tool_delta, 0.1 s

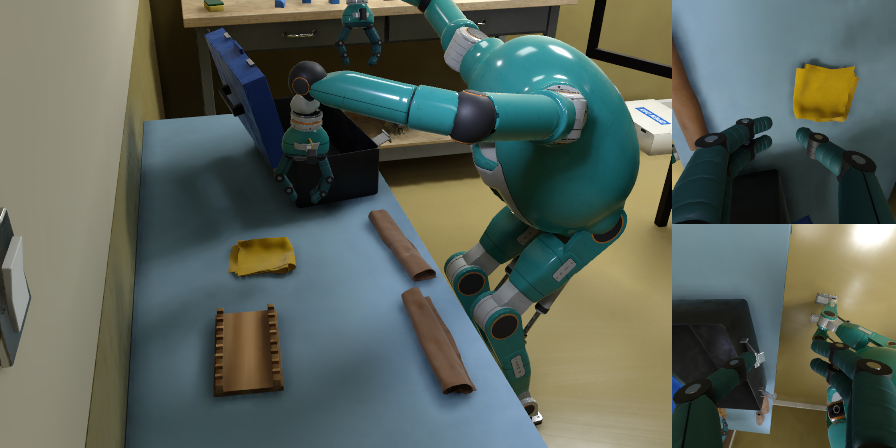R 62 587 1888, 4 94 -35, 93 9 36, 60, tips 0 -40 146, 12 38 147, -12 37 147. L -67 655 1228, -6 100 0, -99 -6 -14, 26, tips 0 22 145, 12 -21 146, -12 -21 146. Base. Camera 788, 0 51 86, 100 0 0

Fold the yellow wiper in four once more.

R500500500500500500501t500500500i500500500m500500500 L504509521503501500501t500501500i500499500m500500500 B500500500
